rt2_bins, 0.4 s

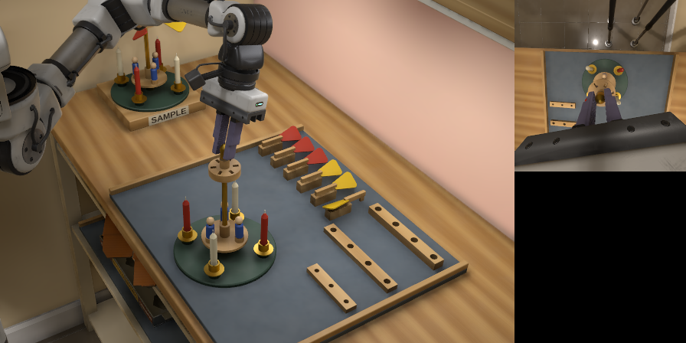R 564 -173 253, -25 -9 -96, -27 96 -2, 16. Base. Camera 69 -1061 973, 43 67 -60, 85 -52 2

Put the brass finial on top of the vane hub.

0 129 128 130 127 128 128 194 128 128 128
